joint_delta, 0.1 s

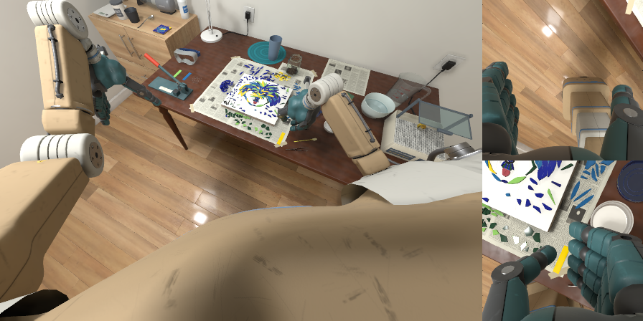R joints 4 35 111 30 -88 126, 495 -396 118, 39 -3 -92, -37 -92 -13, 18, tips 0 -24 180, 43 20 183, 14 20 183, -14 20 183, -43 20 183. L joints 54 16 64 18 -116 100, 653 241 243, 0 0 -100, 0 -100 0, 156, tips 0 97 180, 43 -93 183, 14 -93 183, -14 -93 183, -43 -93 183. Torso joints 575. Camera 82 -21 702, 42 -14 -90, -31 -95 0

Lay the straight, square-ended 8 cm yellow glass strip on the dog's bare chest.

R544480464501409565499t500501500i500500500m500500500r500500500l500500500 L500500500501500500500
